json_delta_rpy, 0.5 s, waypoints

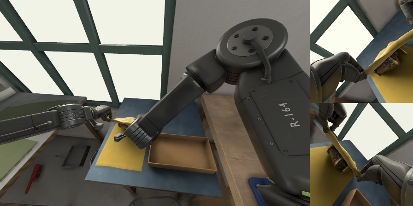R 414 47 123, 15 -2 -99, 99 4 15, 0, tips 9 36 105, 13 46 106, 5 38 53, -8 36 47, -18 35 42. L 469 215 124, 14 -2 -99, -95 29 -14, 0, tips 13 -33 105, 14 -44 106, 5 -38 53, -9 -36 47, -18 -35 43. Base. Camera 135 -1 543, 73 -3 -68, -4 -100 0

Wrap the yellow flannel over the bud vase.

{"right": {"position": {"x": 2.2, "y": 1.5, "z": -87.8}, "rotation": {"roll": -0.2, "pitch": -4.1, "yaw": -2.3}, "thumb": {"thumb_x": 5.5, "thumb_y": 23.2, "thumb_z": -8.7}, "index": {"index_x": 4.8, "index_y": -22.7, "index_z": -10.1}, "middle": {"middle_x": 0.1, "middle_y": -0.4, "middle_z": 0.0}, "ring": {"ring_x": -0.1, "ring_y": 0.1, "ring_z": -0.1}, "little": {"little_x": 0.2, "little_y": 0.0, "little_z": -0.1}}, "left": {"position": {"x": -18.5, "y": 3.1, "z": -71.9}, "rotation": {"roll": -1.2, "pitch": -4.0, "yaw": 0.6}, "thumb": {"thumb_x": 1.8, "thumb_y": -22.1, "thumb_z": -9.5}, "index": {"index_x": 3.2, "index_y": 22.0, "index_z": -10.6}, "middle": {"middle_x": 0.0, "middle_y": 0.0, "middle_z": -0.1}, "ring": {"ring_x": -0.5, "ring_y": 0.5, "ring_z": 0.4}, "little": {"little_x": 0.5, "little_y": 0.4, "little_z": 0.4}}}
